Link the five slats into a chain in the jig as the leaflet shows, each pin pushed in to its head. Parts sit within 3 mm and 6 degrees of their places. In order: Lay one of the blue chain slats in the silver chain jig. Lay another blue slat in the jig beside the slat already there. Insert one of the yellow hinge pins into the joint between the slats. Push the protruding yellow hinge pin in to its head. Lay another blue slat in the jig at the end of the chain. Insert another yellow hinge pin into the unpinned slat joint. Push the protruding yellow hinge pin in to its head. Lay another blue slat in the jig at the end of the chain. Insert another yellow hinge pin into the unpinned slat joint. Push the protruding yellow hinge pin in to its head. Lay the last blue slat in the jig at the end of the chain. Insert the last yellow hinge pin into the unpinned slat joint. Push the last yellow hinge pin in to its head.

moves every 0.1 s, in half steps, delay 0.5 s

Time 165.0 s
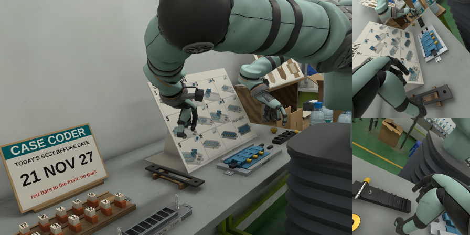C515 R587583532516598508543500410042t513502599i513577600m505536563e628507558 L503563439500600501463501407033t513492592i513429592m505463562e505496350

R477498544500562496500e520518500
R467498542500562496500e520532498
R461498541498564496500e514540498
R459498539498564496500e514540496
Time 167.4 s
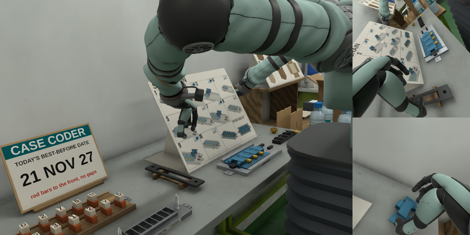C515 R547585587468591473436501577042t513502599i513577600m505536563e634504559 L503563439500600500463500407033t513492592i513429592m505463562e505496350

hold
hold
hold
hold
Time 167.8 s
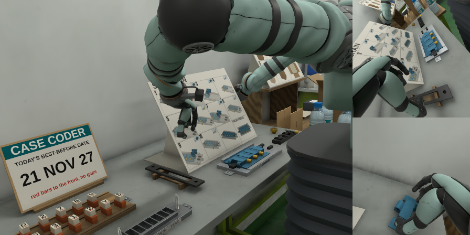C515 R545592589465591476444500583042t513502599i513577600m505536563e630510558 L503563439500600500463500407033t513492592i513429592m505463562e505496350

hold
R502496496
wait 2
R502514500t500501499i500499499
R504528502t500506493i500493492
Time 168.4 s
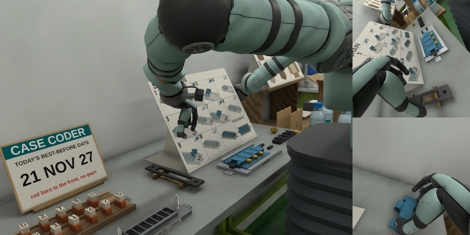C515 R545592589465591476444500583042t513502599i513577600m505536563e630510558 L503563439500600501463500407033t513492592i513429592m505463562e505496350

R504530502t501512492i501488492
R502524500502500502500t501511493i501489494
R502516500t500502500i500499500
R502508498t500510497i501489497m500500498
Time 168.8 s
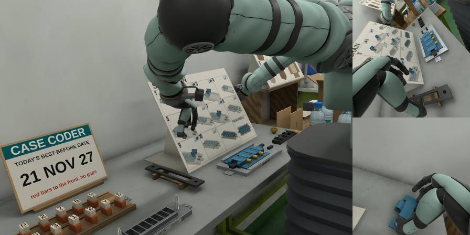C515 R545592588465591476444500583042t513502599i513577600m505536563e630510558 L503563439500600501463500407033t513492592i513429592m505463562e505496350

R502502498t501518495i503482493m500500497
Rt502522492i504479490
Rt502517494i503484493m500500497
Rt501514495i502486494
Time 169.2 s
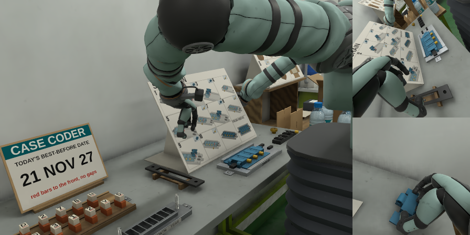C515 R545599589465591476444500583025t513513591i514565592m505536563e629516557 L503563439500600500463500407033t513492592i513429592m505463562e505496350

Rm500500497
Rt500512497i501488496
R502494498t500510497i501491497m500500497
R502474498t500507498i501493498
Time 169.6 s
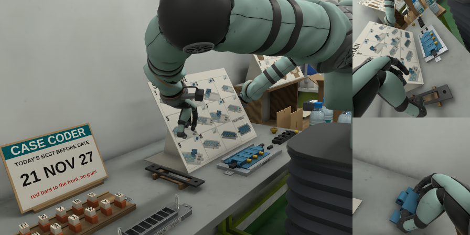C515 R545600589465591477444499583023t514514591i514563592m505537560e628517556 L503563439500600501463501407033t513492592i513429592m505463562e505496350

R504452496500498500500t500506498i501495498m501500498
R510446490500490500500m501500498
R514450480498482500500i501494498m500500498e478416500
R520456476498476500500t500508498i501491497m500500498e442392487
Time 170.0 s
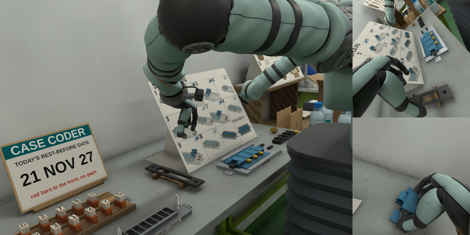C515 R545600589465591477444499583023t514514591i514563592m505537558e628517556 L503563439500600501463500407033t513492592i513429592m505463562e505496350

R530462478500470500500t500509498i501490497m500501498e442402479
R536468475500466498500e468436484
R540474467500458498500e494460492
R547478459498448498500e512478500
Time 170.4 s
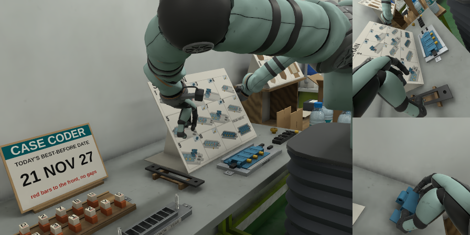C515 R546591588466591475440499580024t514514591i514564591m506537555e630510558 L503563439500600500463500407033t513492592i513429592m505463562e505496350

R553482453498442498500e522486504
R555480453498440498500e524488504
R553480451498438498500e528496506
R551478451498438498500e528500506
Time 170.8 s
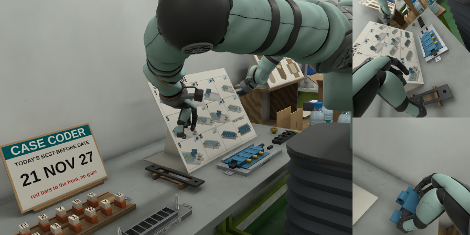C515 R551583583473591468423499563024t514514591i513564591m506538553e623491555 L503563439500600501463501407033t513492592i513429592m505463562e505496350

R551480451498438498500e526504506
R551480451498438500500e524504504
R553478451498438500500e522504504
R553480451498438498500e524508504
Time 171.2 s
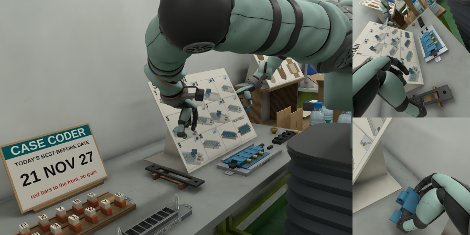C515 R563579572489591460403499525024t513514591i513564591m506538553e628487556 L503563439500600501463500407033t513492592i513429592m505463562e505496350

R551478451498438498500e524510504
R551478449500436498500e514504502
R545480447500436498500e504500500
R533488444498436498500e480502500
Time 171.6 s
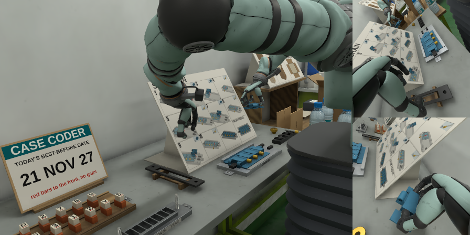C515 R575576562509591459402499478024t513514591i513564591m506538553e636486557 L503563439500600500463500407033t513492592i513429592m505463562e505495350

R515496440498434498500e456498497
R497502434500434498500
R483510434500436498500
R473514434500438498500
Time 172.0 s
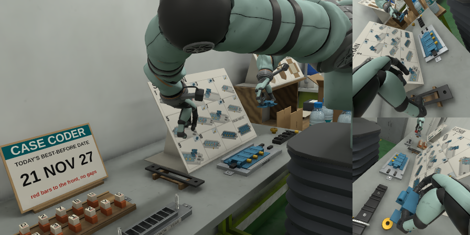C515 R586571551527591468424500436024t513514591i513564591m506538553e642487558 L503563439500600500463500407033t513492592i513429592m505463562e505496350

R469518434500438500500
R469518434498440500500
R469518434498440500500
R469520434500440500500
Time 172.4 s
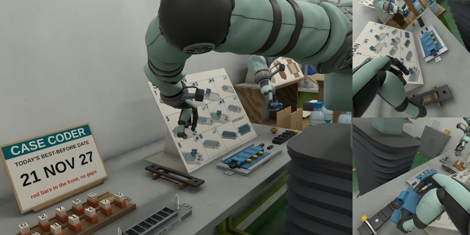C515 R589572538539591485464501407024t513514591i513564591m506538553e634486557 L503563439500600500463500407033t513492592i513429592m505463562e505496350

R469520434500440502500
R471518436500442502500
R473522440500444500500
R475530444500446500500
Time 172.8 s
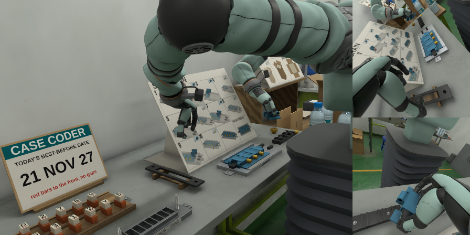C515 R581576524543590504511500401024t513514591i513564591m506538553e614489552 L503563439500600500463500407033t513492592i513429592m505463562e505496350

R481538454500458502500
R492544474500476502500
R498536492
R502516500498498502500
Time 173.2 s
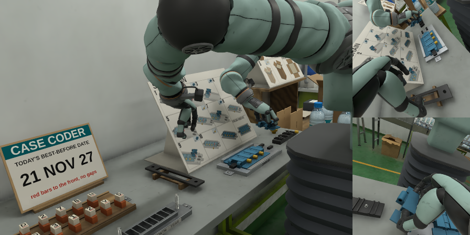C515 R574581511536590523554500416024t513514591i513564591m506538553e594493540 L503563439500600500463500407033t513492592i513429592m505463562e505496350

hold
hold
hold
hold
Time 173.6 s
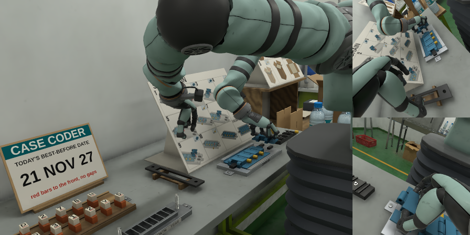C515 R570591503529590532574499433024t513514591i513564591m506538553e582500528 L503563439500600501463501407033t513492592i513429592m505463562e505496350

hold
R502498502
hold
hold
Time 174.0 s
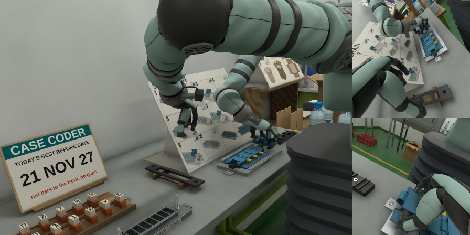C515 R570592503528591531575499434024t513514591i513564591m506538553e582501527 L503563439500600501463501407033t513492592i513429592m505463562e505496350

R504498500496500504500
R502500498490500508500
R502504498492500506500
R504508500
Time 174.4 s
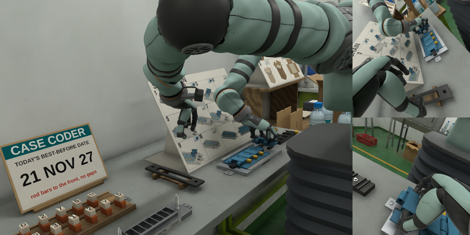C515 R569592503528591531575499433024t513514591i513564591m506538553e582501527 L503563439500600501463501407033t513492592i513429592m505463562e505496350

R502506498
R500504494
R500500494
R502498496
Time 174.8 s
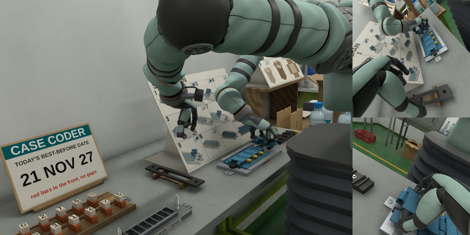C515 R569592503525593527575499434024t513514591i513564591m506538553e583501529 L503563439500600501463501407033t513492592i513429592m505463562e505496350

R498498498
R496498500
R496496496
R498496490
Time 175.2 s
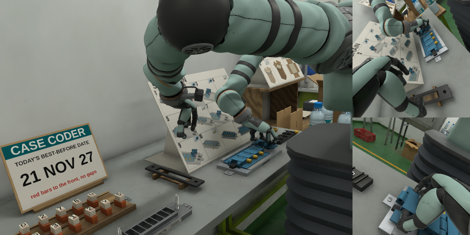C515 R569594502525593527575499433024t513514591i513564591m506538553e583503529 L503563439500600501463501407033t513492592i513429592m505463562e505496350

R498496488
R498498490
R500502494
R502504500
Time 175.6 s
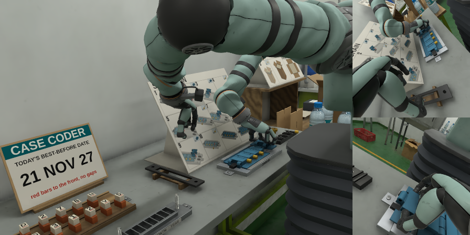C515 R568594501525593527575499433024t513514591i513564591m506538553e582504528 L503563439500600501463501407033t513492592i513429592m505463562e505496350

R502504502
R500502504
R500504504
R502506502
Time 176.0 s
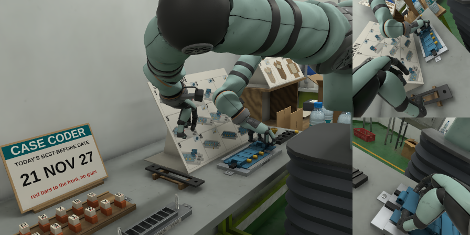C515 R567594499525593527575499433024t513514591i513564591m506538553e581504527 L503563439500600501463501407033t513492592i513429592m505463562e505496350

R502504502
hold
hold
R502500502t500507499i501493498
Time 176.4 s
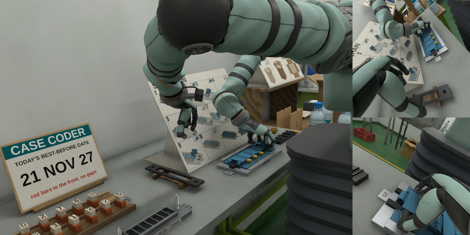C515 R567596500525593527575499433024t513514591i513564591m506538553e581505526 L503563439500600501463501407033t513492592i513429592m505463562e505496350

Rt500502500i500497500
Rt500499500i500501500
Rt499498500i500501500
Rt500498500i500502500
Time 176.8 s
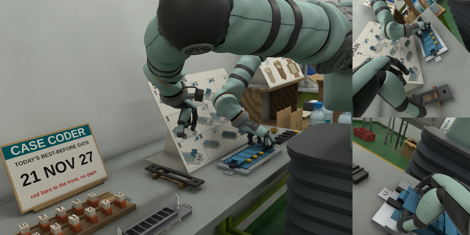C515 R567597500525593527575499433024t514514591i513564591m506538553e581506526 L503563439500600501463501407033t513492592i513429592m505463562e505496350

R502494500t499497500i500502500
R504476500t499495502i499505501m500500501
R506458504498496502500t499496501i499505501m500499505
R522450518496480504500i500503501
R542450531494462504500t500499500i500501500m500500505
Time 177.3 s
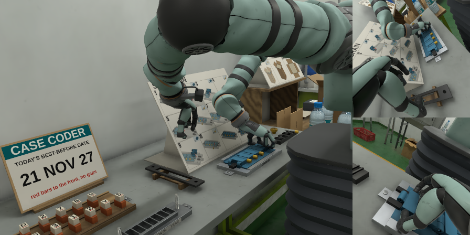C515 R567597500525593527575499433026t513513591i513566592m506538553e581506526 L503563439500600501463501407033t513492592i513429592m505463562e505496350

R557464543490448504500m500500505
R563482549488442504500
R565492553486438504500m500499503
R563496553486438502500e524460516
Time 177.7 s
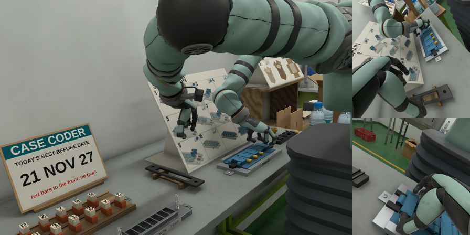C515 R567592500524593527576499435032t513509592i513570592m506538554e582502527 L503563439500600501463501407033t513492592i513429592m505463562e505496350

R563496553486438500500e522462510
R563494553486438498500
R563494553488438496500e532474520
R563496553488438496500e546490533
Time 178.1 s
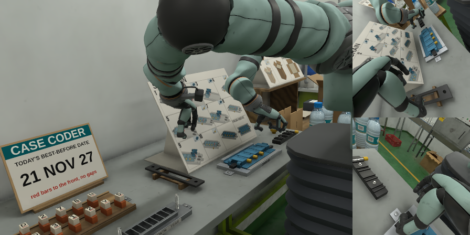C515 R577585509510596526594500466033t512508592i513571593m506537560e587490533 L503563439500600501463501407033t513492592i513429592m505463562e505496350

R561496555488438494500e561496545
R561498555488438492500e569500547
R561510551490440492500e567514543
R555524545492444492500e561524539
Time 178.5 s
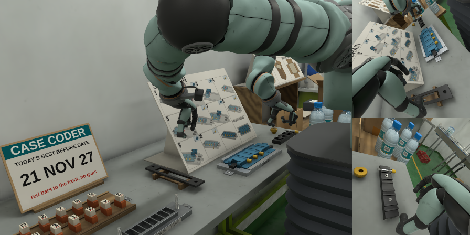C515 R590584521498599516599500513033t512508592i513571593m506537562e594481536 L503563439500600501463501407033t513492592i513429592m505463562e505495350

R534534530496464494500e538538529
R516540514500486498500
R506526504500496500500
hold
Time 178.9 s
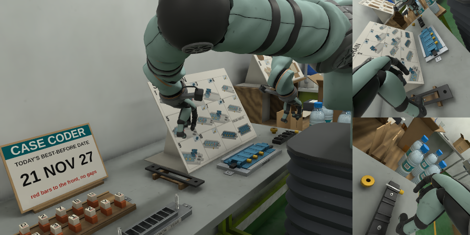C515 R603584532497600504582500557033t512508592i513571592m506537562e607479546 L503563439500600501463501407033t513492592i513429592m505463562e505495350

hold
hold
R504500500t500503499i500497499
R502502502t501505498i501495499
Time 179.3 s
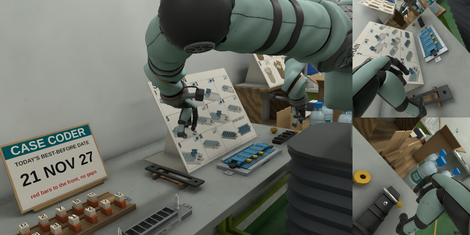C515 R611592539500600499563500578033t512508592i513571593m506537562e615486552 L504563439500600501463500407033t513492592i513429592m505463562e505496350

R502502502502498500500
R502502502i501496500
R502502502t500505500i500495500
R504504502t500504500i500495500
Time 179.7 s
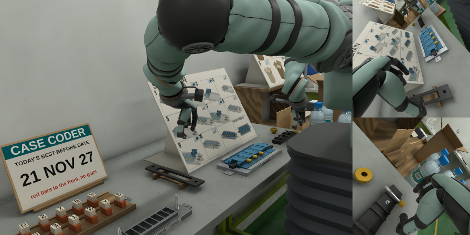C515 R611593539500600499563500578033t512508592i513571593m506537562e615487552 L503563439500600501463501407033t513492592i513429592m505463562e505496350

R504516500i500495500
R502526500i501495500
R502520500t501501500i501495500
R502508500t501502500i501495500
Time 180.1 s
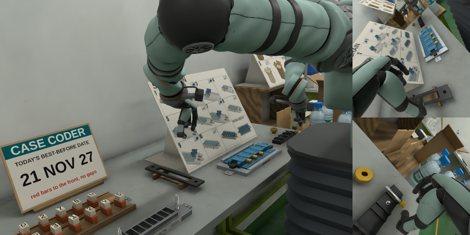C515 R611594539500600500562500578026t513513590i513566592m506537562e615488552 L503563439500600501463500407033t513492592i513429592m505463562e505496350

R502502498t500504500i500495500
Rt500504500i500495500
Rt500504500i500495500
Rt501504500i501495500
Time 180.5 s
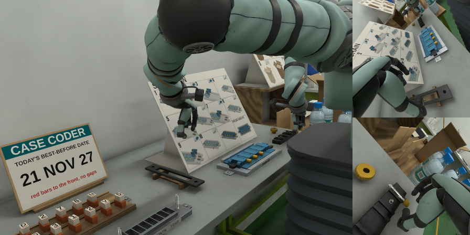C515 R611597540500600500562500578019t513517590i514560592m506537562e613492552 L503563439500600501463501407033t513492592i513429592m505463562e505496350

Rt501504500i501495500
Rt501504500i501495500
Rt500504500i500495500
Rt500504500i500495500
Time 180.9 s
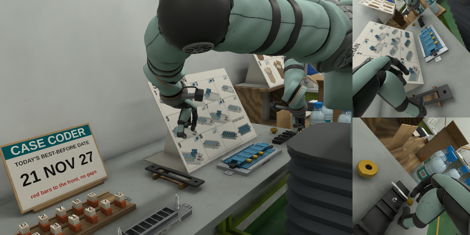C515 R611599540500600500562500578013t514520590i515554592m506537562e613493552 L503563439500600501463501407033t513492592i513429592m505463562e505496350

Rt500500499i500499499
Rt500502498i501497497m500500499
R502494500t500505497i501495496m500500497
R502476498
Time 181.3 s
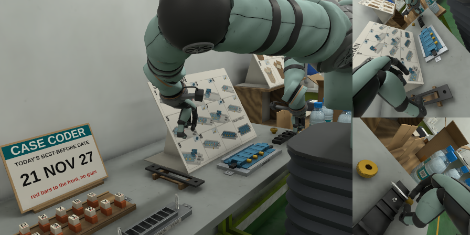C515 R611599540500600500562500578005t515524591i516548592m506536562e613493552 L503563439500600501463501407033t513492592i513429592m505463562e505496350

R498460490t500506498i501494497m500500497
R481458464m500500497
R465466436500502500500t501506498i501494497
R457480423m500500497
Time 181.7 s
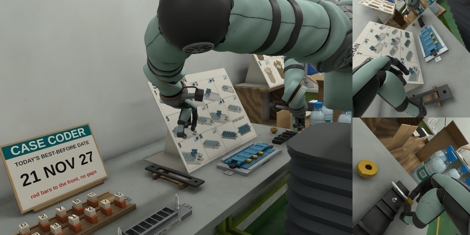C515 R611599540500600500562500578004t515525591i516547592m506536562e613493552 L503563439500600501463501407033t513492592i513429592m505463562e505496350

R453492417500502500500
R453496413500504500500
R453496413m500500498
R453496415498502500500
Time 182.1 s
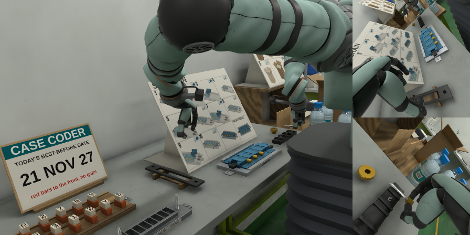C515 R609592536500600500562500578002t514526590i516546591m506537558e612488551 L503563439500600500463500407033t513492592i513429592m505463562e505496350

R453498415
R453498415498502502500m500501499
R453498415498504502500
R457508419
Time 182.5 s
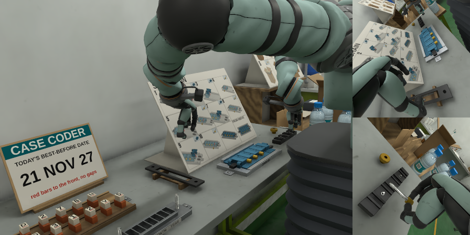C515 R598589518500600501564499577002t514526590i516546591m506537555e597492542 L503563439500600500463500407033t513492592i513429592m505463562e505496350

R463520429
R475532454
R490536482
R500522496
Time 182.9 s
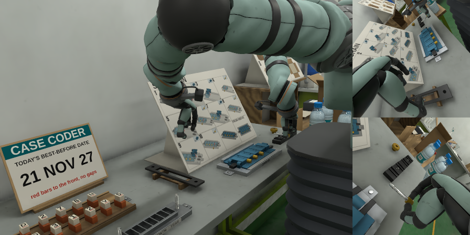C515 R587589498500600501565499576002t514526590i516546591m506537554e584497530 L503563439500600500463500407033t513492592i513429592m505463562e505496350

hold
hold
hold
R500502502502504502500
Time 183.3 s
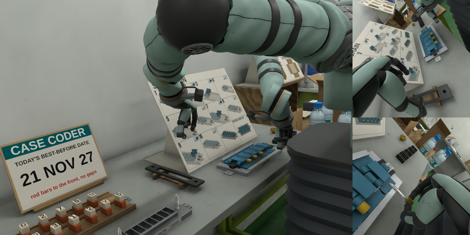C515 R579594483501600501566499575003t514526590i516546591m506538553e576504518 L503563439500600501463501407033t513492592i513429592m505463562e505496351

R496504506504506504500
R498502506502504504500
R498498504
R498496504
